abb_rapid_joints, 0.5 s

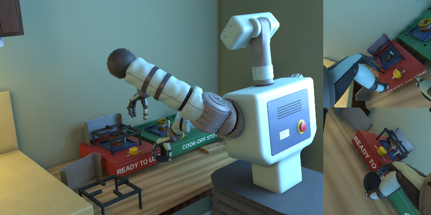R joints 68 14 -66 96 55 -103 103, 474 95 72, 3 1 -100, 97 26 3, 51, tips 13 8 104, 20 72 105, 5 72 105. L joints 126 65 -111 115 95 -73 112, 529 164 263, 0 0 -100, -98 -18 0, 50, tips 13 -8 104, 20 -71 105, 6 -71 106. Torso joints 227. Base. Camera -661 1021 724, 74 -61 -28, -64 -76 -4
T_ROB_R: MoveAbsJ [67.7,14.5,-65.7,95.6,55.4,-103.2,103.5], vmax, fine, tool0;
T_ROB_R: g_MoveTo 51.0;
T_ROB_R: Set_thumb [12.7,8.5,104.4];
T_ROB_R: Set_index [19.9,72.2,105.3];
T_ROB_R: Set_middle [5.1,72.0,105.0];
T_ROB_L: MoveAbsJ [126.3,64.5,-110.8,114.9,94.7,-73.4,112.0], vmax, fine, tool0;
T_ROB_L: g_MoveTo 50.2;
T_ROB_L: Set_thumb [13.0,-8.2,104.5];
T_ROB_L: Set_index [19.9,-70.7,105.4];
T_ROB_L: Set_middle [5.6,-71.3,105.5];
Set_torso [227.3];
Set_base [0.0,0.0,0.0];

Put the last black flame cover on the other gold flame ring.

T_ROB_R: MoveAbsJ [73.5,24.9,-56.7,94.7,65.9,-100.1,91.3], vmax, fine, tool0;
T_ROB_R: g_MoveTo 36.0;
T_ROB_R: Set_thumb [13.7,27.8,101.6];
T_ROB_R: Set_index [19.0,62.3,104.7];
T_ROB_R: Set_middle [5.2,61.9,103.3];
T_ROB_L: g_MoveTo 50.1;
T_ROB_L: Set_thumb [13.0,-8.3,104.5];
T_ROB_L: Set_index [19.9,-70.8,105.4];
T_ROB_L: Set_middle [5.6,-71.1,105.5];
Set_base [0.0,0.1,0.0];
